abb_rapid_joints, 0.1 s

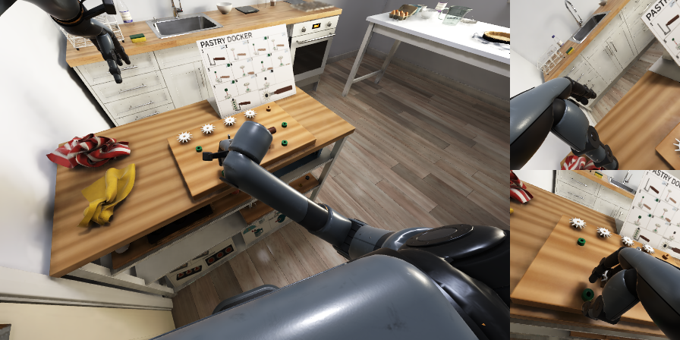R joints 16 20 -36 128 7 -94 56, 496 -47 67, -1 23 -97, 100 -5 -2, 20, tips 17 21 123, 26 71 125, 6 44 75, -13 40 67. L joints 94 46 -68 43 -99 69 -162, 770 173 280, 0 0 -100, -100 0 0, 96, tips 17 13 122, 29 -106 123, 6 -107 125, -18 -107 121. Torso joints 655. Camera 122 -23 523, 58 -19 -79, -31 -95 0
T_ROB_R: MoveAbsJ [16.4,20.2,-36.0,128.1,7.3,-94.4,56.2], vmax, fine, tool0;
T_ROB_R: g_MoveTo 19.6;
T_ROB_R: Set_thumb [16.9,21.3,123.3];
T_ROB_R: Set_index [25.7,71.4,124.9];
T_ROB_R: Set_middle [5.6,43.5,74.5];
T_ROB_R: Set_ring [-13.1,40.1,66.7];
T_ROB_L: MoveAbsJ [94.1,45.9,-68.4,42.8,-99.0,68.6,-162.2], vmax, fine, tool0;
T_ROB_L: g_MoveTo 96.0;
T_ROB_L: Set_thumb [16.9,12.6,122.0];
T_ROB_L: Set_index [29.1,-106.0,123.5];
T_ROB_L: Set_middle [5.6,-106.9,124.6];
T_ROB_L: Set_ring [-18.0,-107.0,121.0];
Set_torso [655.2];

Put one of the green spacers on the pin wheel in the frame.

T_ROB_R: MoveAbsJ [15.1,20.7,-36.2,126.6,6.8,-91.3,55.9], vmax, fine, tool0;
T_ROB_R: g_MoveTo 19.5;
T_ROB_R: Set_thumb [16.9,22.8,123.3];
T_ROB_R: Set_index [25.9,69.9,124.9];
T_ROB_R: Set_middle [5.6,43.5,73.8];
T_ROB_R: Set_ring [-13.3,40.3,66.6];
T_ROB_L: MoveAbsJ [94.1,46.0,-68.4,42.9,-99.0,68.7,-162.1], vmax, fine, tool0;
